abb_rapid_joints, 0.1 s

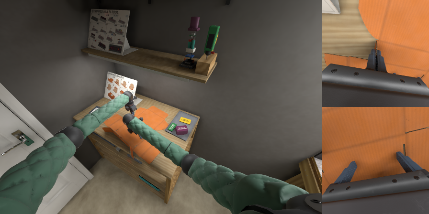R joints 32 1 -46 76 14 -98 93, 778 90 16, 11 -13 -99, -76 -65 0, 110. L joints 58 16 -66 53 58 -78 -17, 977 118 62, 4 -4 -100, -76 -65 0, 3. Torso joints 944. Base. Camera 147 -12 851, 74 -12 -66, -16 -99 0
T_ROB_R: MoveAbsJ [32.4,1.0,-46.4,75.8,13.6,-98.3,92.5], vmax, fine, tool0;
T_ROB_R: g_MoveTo 109.6;
T_ROB_L: MoveAbsJ [58.2,16.2,-66.1,52.6,58.1,-78.5,-17.3], vmax, fine, tool0;
T_ROB_L: g_MoveTo 2.6;
Set_torso [944.4];
Set_base [0.0,0.0,0.0];

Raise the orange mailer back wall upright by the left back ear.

T_ROB_R: MoveAbsJ [32.1,1.1,-46.7,74.9,13.3,-97.2,92.5], vmax, fine, tool0;
T_ROB_R: g_MoveTo 110.0;
T_ROB_L: MoveAbsJ [58.0,17.0,-65.9,54.0,58.2,-79.0,-16.9], vmax, fine, tool0;
T_ROB_L: g_MoveTo 3.7;
Set_torso [943.4];
